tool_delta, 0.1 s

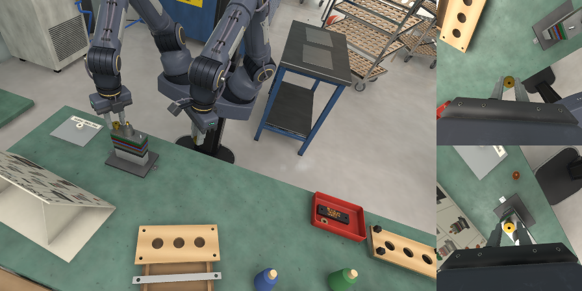R -252 601 616, 0 100 0, 75 0 66, 32. L 21 544 533, 0 100 0, -54 0 84, 22. Base. Camera 1576, 11 73 68, 99 -16 0

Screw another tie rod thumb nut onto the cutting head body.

R500500501500500447500 L500500500500500500478 B500500500
